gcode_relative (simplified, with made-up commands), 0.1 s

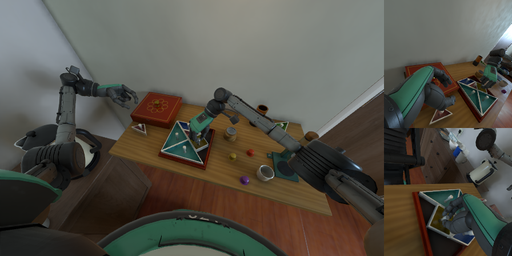R 433 24 55, -1 -1 -100, -54 84 0, 5, tips 14 36 124, 24 56 125, 6 58 125, -10 43 56, -22 42 51. L 505 341 173, -33 -75 -57, -92 40 0, 30, tips 15 -24 124, 23 -69 125, 7 -69 126, -10 -41 66, -21 -39 59. Base. Head 8 48. Camera 95 10 543, 63 9 -77, 13 -99 -1

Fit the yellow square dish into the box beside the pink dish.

T1 G91 G1 X0.0 Y0.0 Z0.0 A0.0 B0.0 C0.0 S7.6
T1 M100 (thumb) -0.4 -0.9 0.2
T1 M100 (index) -0.1 1.3 -0.1
T1 M100 (middle) 0.0 1.6 0.1
T2 G91 G1 X0.0 Y0.0 Z0.0 A0.0 B0.0 C0.0 S30.0
